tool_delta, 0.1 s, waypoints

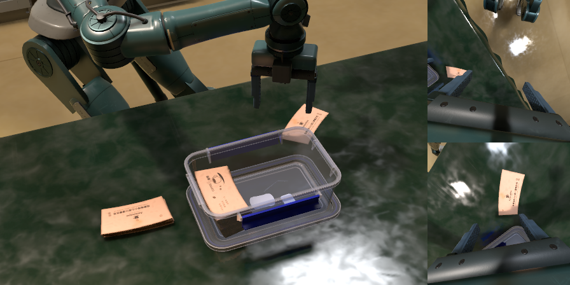R 88 722 935, -1 100 0, 98 1 -21, 86. L 119 610 1166, 0 100 0, 47 0 88, 110. Camera 801, -4 66 75, 100 6 0

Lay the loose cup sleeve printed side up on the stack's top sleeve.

R517546547499500531500
